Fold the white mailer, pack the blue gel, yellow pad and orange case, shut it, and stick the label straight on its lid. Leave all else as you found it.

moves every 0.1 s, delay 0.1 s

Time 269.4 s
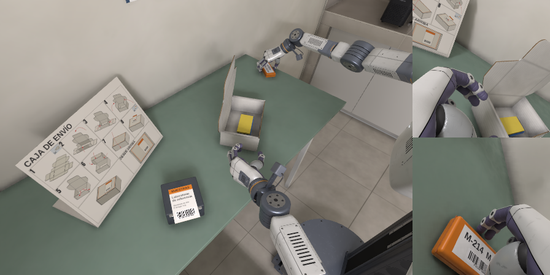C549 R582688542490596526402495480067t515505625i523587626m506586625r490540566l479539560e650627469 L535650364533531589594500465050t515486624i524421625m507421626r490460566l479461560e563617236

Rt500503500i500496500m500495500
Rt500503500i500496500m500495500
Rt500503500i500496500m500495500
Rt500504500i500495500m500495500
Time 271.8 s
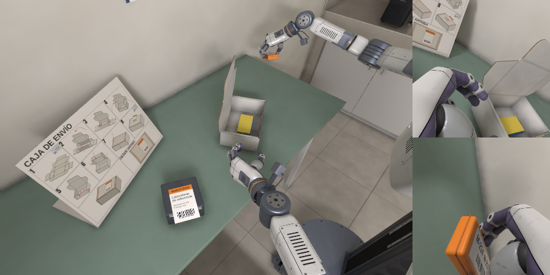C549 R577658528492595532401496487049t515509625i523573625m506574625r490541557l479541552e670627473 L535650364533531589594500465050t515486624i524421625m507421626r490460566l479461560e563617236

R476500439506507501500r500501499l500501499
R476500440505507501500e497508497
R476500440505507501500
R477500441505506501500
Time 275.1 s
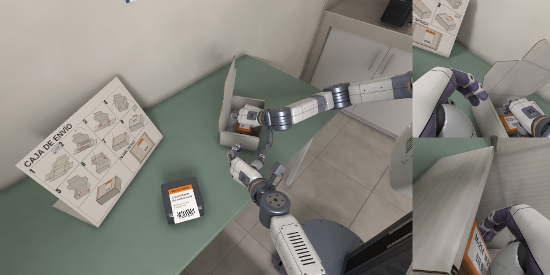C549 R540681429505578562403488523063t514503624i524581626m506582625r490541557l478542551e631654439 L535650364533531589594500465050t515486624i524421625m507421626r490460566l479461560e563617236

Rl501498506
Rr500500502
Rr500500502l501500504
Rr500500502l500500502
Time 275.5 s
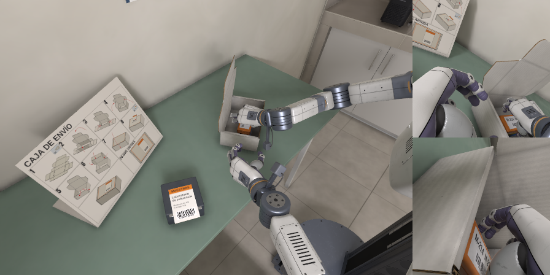C549 R540681429505578562403488523068t515505624i524588626m507588625r490540563l479539558e631654439 L535650364533531589594500465050t515486624i524421625m507421626r490460566l479461560e563617236

Rr500500502
Rr500500502
Li500499500
Lt500505501i499493501m500496500r500500503
Lt500514501i498487502m499488501r500500521l502504510
Lt500521499i498479499m498479500r498477548l499493535
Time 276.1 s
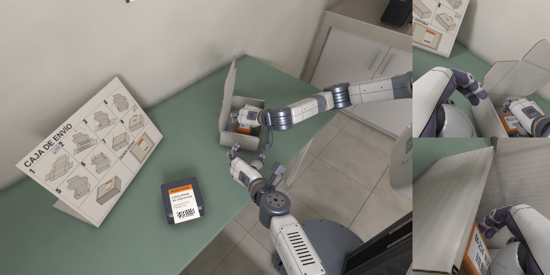C549 R540681429505578562403488523068t515505624i524588626m507588625r490540566l479539560e631654439 L535650364533531589594500465057t515489625i523416626m507418626r490461569l479462561e563617236

Lt500520498i498482498m498478500r496446550l495461546
Lm498485499r498436529l491434528
Lr500462506l493447506
Lr501483498l499476495
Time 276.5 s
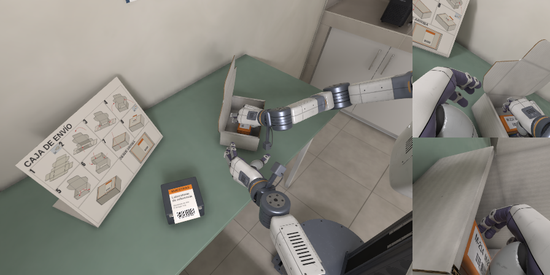C549 R540681429505578562403488523068t515505624i524588626m507588625r490540566l479539560e631654439 L535650364533531589594500465096t515511623i521395624m504394626r487403624l472412608e563617236

Li500499500r500493498l501493497
Lr500495499
Rt500501500m500499500 Lt500498501i500502501m500501500r500500499l500497498
R500487500t500512500i500489500m500488500 L490498505t500483501i500512501m500512499r500512500l500507504
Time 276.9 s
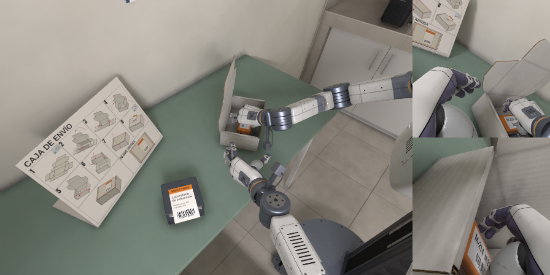C549 R540681429505578562403488523068t515505624i524588626m507588625r490540566l479539560e631654439 L535650364533531589594500465096t515512623i521395624m504393626r487393622l472398603e563617236

R500467500 L475495514t500484501i500512501m500512500r500512500l500510505
R500448500t500511500i500489500m500488500 L462492522500501500500t500488501i500511500m500512500r500512500l500510504
R501438500499500500500t500509500m500495500e485477508 L455491525t500495500i500511500m500512500r500512500l500510503
R504440500496500499500t500502500i500494500m500495500e486476509 L453490526t500498498i500511500m500512500r500512500l500508501
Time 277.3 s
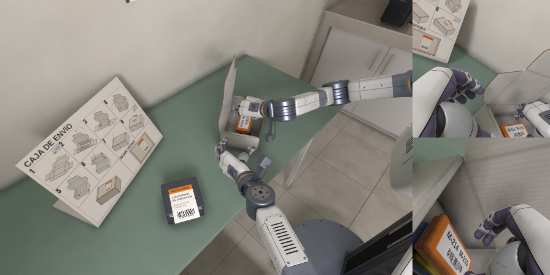C549 R540670429504578562403488523045t515516625i524577626m507576625r490540566l479539560e629651440 L527648369534530589594500465075t515497626i521408626m504406625r487407621l472408608e557616241

R508452501491500499500t500503500 L453489526t500499498i500509500m500511500r500505500l500506500
R509458504485500499500t500502499 L456491525500501501500t500491499i500504500m500505500r500505500l500504500e479499532
R504448509476501498500t500502500e491474511 L462494524t500498500m500501500e484506530
R497432512470501498500e485456515 L468498523t500493500i500504500m500502500e486510527
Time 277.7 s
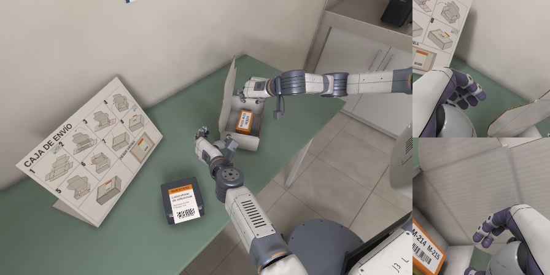C549 R543649430505586550403492524034t515522624i524571626m506571625r490540566l479539560e625644444 L507644379535531588593501463055t515490624i521419626m504419625r487418622l472417609e547613254

R493429512469500498500e483447516 L475502523t499500500i500500499m500501500e489511527
R492437510472500498500e487449514 L481507522t500494500i500503500m500502500e492513525
R488445510476500498500e488453509 L485508522t500498500i500499500m501500500e494513524
R482456510481500499500e489455505 L489507518m501500500e496512520
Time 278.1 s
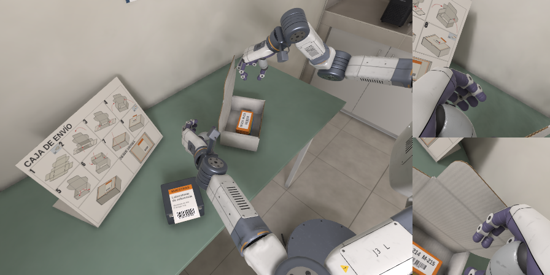C549 R541626432509598518403504525034t515522625i524571626m506571625r490540566l479539560e620626449 L498645387535531588593500463051t515487624i521421625m504421625r487420622l472418609e543618264

R472470511487500499500e489457501 Lm500499500e498507511
R464481511493500500500e489457497 Lm499500500
R459489512497500500500e487459491
R463494510e486468487
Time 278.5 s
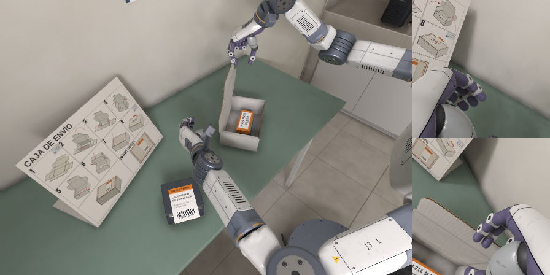C549 R531613435511599498403511523034t515522625i524571626m506571625r490540566l479539560e615608450 L495647392535531588593500463050t515486624i521421625m504420625r487420622l472418609e541621270

R478498507e490484489 L500500500
hold
R499501501
hold
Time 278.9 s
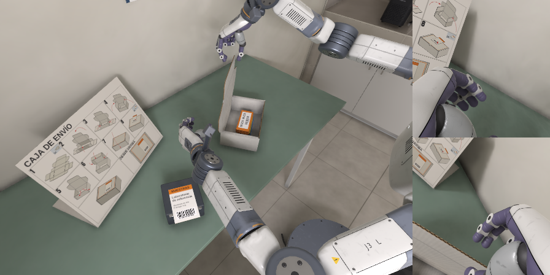C549 R522611438511599497403511523034t515522625i524571626m506571625r490540566l479539560e611600445 L495647392535531589593501463050t515486624i521421625m504421625r487420622l472418609e541621269

R500502500t500504500i500495500m500496500
R499516499t500505500i500494500m500495500 L501501503
R499535499500501500500t500505500i500494500m500495500 L503501507
R500549500t500505500i500494500m500495500 L504502511
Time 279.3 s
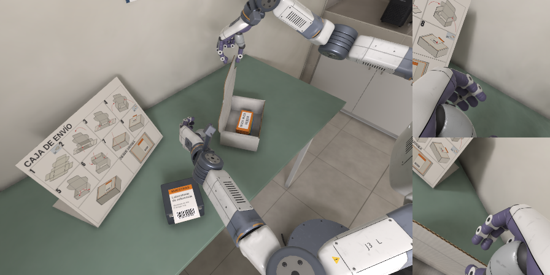C549 R521614438511599498403511523026t515526625i524566626m506567625r490540566l479539560e611601446 L495647392535531589593501463050t515486624i521421625m504421625r487420622l472418609e541621270

R500550501t500505500i500494500m500495500 L505502512
R501541501t500505500i500494500m500495500 L505502511
R501532499t500505500i500494500m500495500 L505501510
R500520499t499505500i500494500m500495500r500500501 L505501510
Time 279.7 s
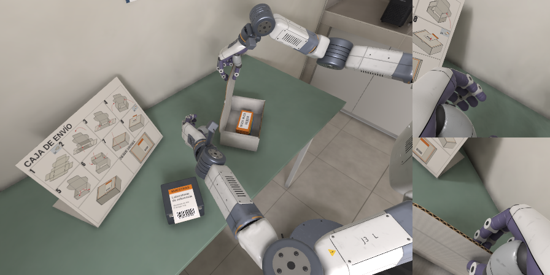C549 R522632438511599497404511524013t516532625i524559626m506561625r490540565l479539560e614613448 L497648397535531588593501463050t515486624i521421625m504421625r487420622l472418609e540621272

R500514499500500500500t499500500i500493500m500495500 L505501510
R499513500i500494500m500494500 L502503508
Rt500500499m500494500
Rt500505499i499496499m500499499
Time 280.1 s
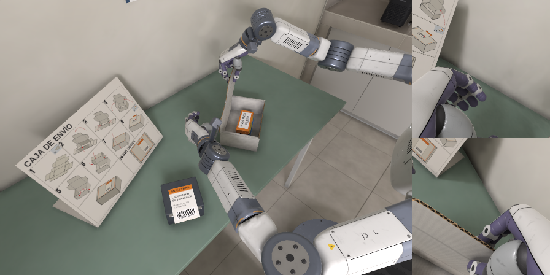C549 R522633438509600498403509524006t515531625i524552626m506554626r490540561l478539559e615615448 L499647400535531589593501463050t515486624i521421625m504421625r487420622l472418609e539620275

Rt501516495i498493497m499496497r500500504l501500500
R499514499t503528490i496488495m499491494r500501502l501501498
R499515499t505538481i495484491m499486491r500501500 L499501501
R499515500m499489493l501501498 L503501501
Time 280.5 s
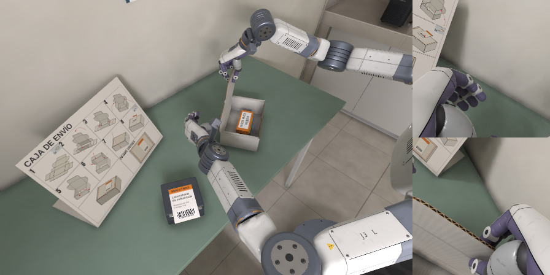C549 R522634438509600498403510524000t514536624i522548625m506549622r490541562l479540556e615616448 L499648400535531589593501463050t515486624i521421625m504421625r487420622l472418609e539620275

R499515500t506536482i496483491r500500497l501501498 L509502501
R499515500r500500497 L513502500
Rl500500498 L513502498499499499500
L513501498
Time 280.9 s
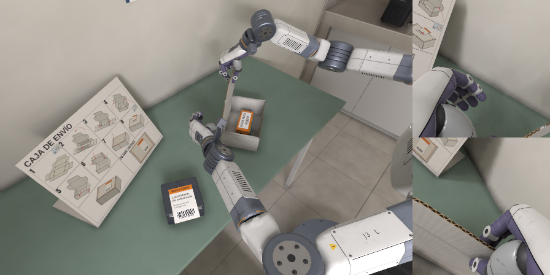C549 R522634438509600498403509524000t514536624i522547624m506548621r490542560l479541554e615616448 L503648399535531589593501463049t515485624i521421625m504421625r487420622l472418609e539618274

Rr500501497l500500498 L514502499500498499500
L516503501500498500500
L518502504500497500500t501504500
Rr500500498l500501499 L518502507500497500500
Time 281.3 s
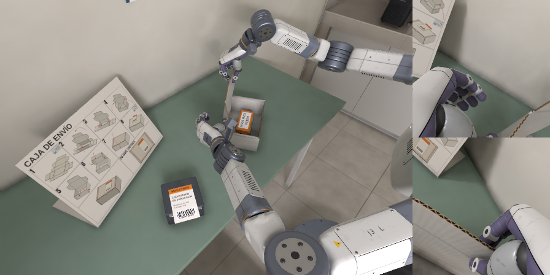C549 R522634438509600497403509524000t514535624i522547624m506547621r490543558l479541552e615616448 L509647399532531590594501466046t515482624i521421625m504421625r487420622l472418609e538612272

L517502510500497499500t501506500
L515502513499498499500t501508501
L513502515499498500500
L511502518500498500500t501508501
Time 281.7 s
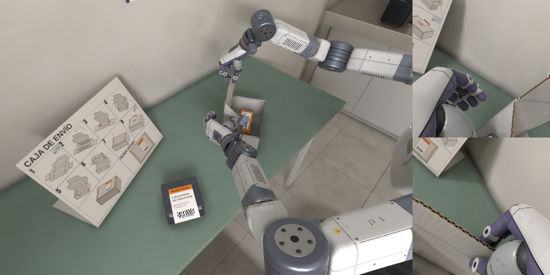C549 R522634438509600497403510524000t514535624i522547624m506547621r490544557l478541551e615616448 L515647401529531591595500470047t515483624i521421625m504421625r487420622l472418609e537606275

L508502519500497500500t501506500
L505502520
L502502519500498499500t501502500
L500502514500498499500t502500500
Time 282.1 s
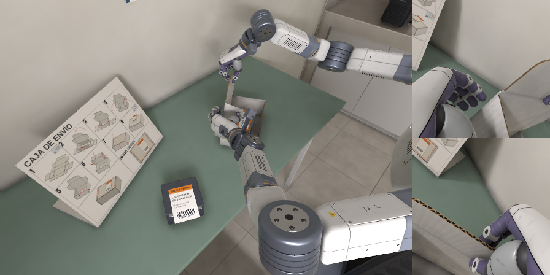C549 R522634438509600497403510524000t514535624i522547624m506547621r490544557l478541551e615616448 L519648408526531592596501473054t515490625i521421625m504421625r487420622l472418609e535603282

Lt501498500
hold
L497502502t502497500
Lt502496500
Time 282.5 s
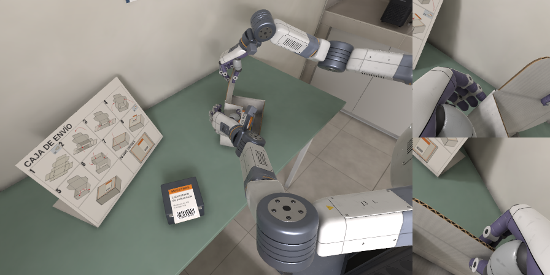C549 R522634438509600497403510524000t514535624i522547624m506547621r490544557l478541551e615616448 L520647411525531592597500474054t515490624i521421625m504421625r487420622l472418609e535603286

R498514500 L499500503t501490500i500510500m500510500r500510500l500508500
R498512500 L503494506500499500500t500487500i500512500m500512500r500512500l500511500
R498509500 L505491508499498500500t500488500i500512500m500512500r500512500l500510500
R499507500 L502493508499498499500t501488500i500506500m500502500r500505500l500506500
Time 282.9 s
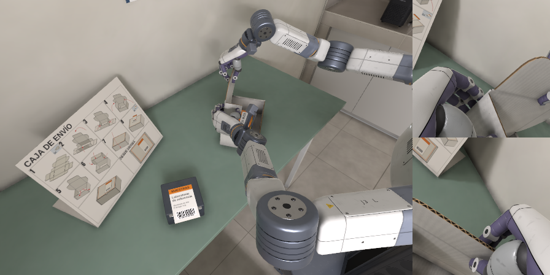C549 R522634438509600497403510524000t514535624i522547624m506547621r490544557l478541551e615616448 L521646411524531592597501475037t514482625i521430626m504429626r487429622l472427609e534602286

R499506500 L500497507t502491498i500506498m501503498r500503499l500506500
L499499506500500497500t504479494i500512496m501507497r501505498
L498500506t505469488i499519493m501511496r501507498
L498500506500501498500m500510497l501503499
